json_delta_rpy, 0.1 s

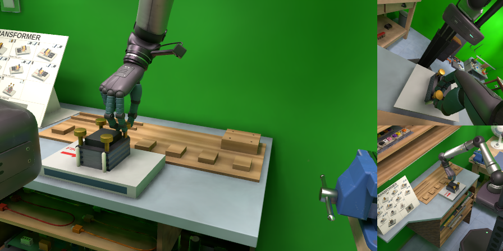R 488 2 109, 1 0 -100, -98 18 -1, 16, tips 14 30 124, 24 61 126, 6 62 125, -10 43 56, -22 42 51. Base. Camera -103 -341 361, 89 29 -34, 33 -94 6

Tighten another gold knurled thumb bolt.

{"arm": {"position": {"x": 0.5, "y": 0.6, "z": 0.2}, "rotation": {"roll": 0.0, "pitch": 0.0, "yaw": 7.5}, "grip": 0.03, "thumb": {"thumb_x": 0.0, "thumb_y": -12.0, "thumb_z": 3.0}, "index": {"index_x": 1.0, "index_y": 5.0, "index_z": 2.0}, "middle": {"middle_x": -0.9, "middle_y": 6.0, "middle_z": 2.0}, "ring": {"ring_x": 0.1, "ring_y": -1.3, "ring_z": 0.0}}}
